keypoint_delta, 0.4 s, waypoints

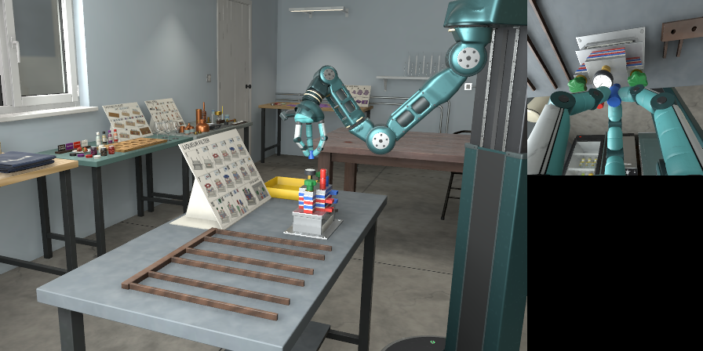R 155 275 1565, 8 99 -12, 87 -1 49, 11, tips 0 -15 151, 11 7 151, -11 6 151. Base. Camera 1316, 0 22 98, 100 -1 0

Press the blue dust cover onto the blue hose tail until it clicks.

R500500501495500498503500502t500523486i473481478m526484480 B470498566
